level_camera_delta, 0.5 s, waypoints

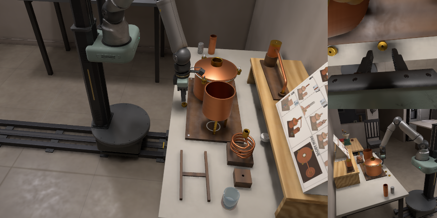R 105 830 1026, 10 100 -1, -10 0 -99, 42. Base. Camera 1596, 1 67 75, 100 -1 0

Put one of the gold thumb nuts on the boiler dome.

R505545499500500499500
